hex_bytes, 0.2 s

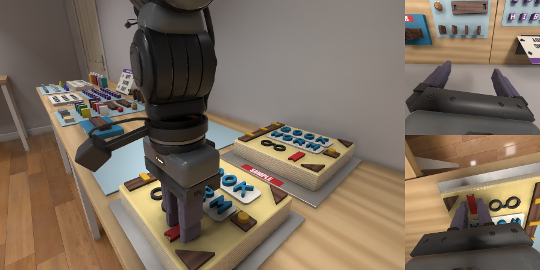R -29 222 217, 0 100 0, -64 0 77, 25. L -307 20 1225, 0 100 0, -50 0 87, 94. Base. Camera 287, 0 39 92, 100 1 0

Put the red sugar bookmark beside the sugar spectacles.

8008007FB800800800AD6800800800800800800000800800800
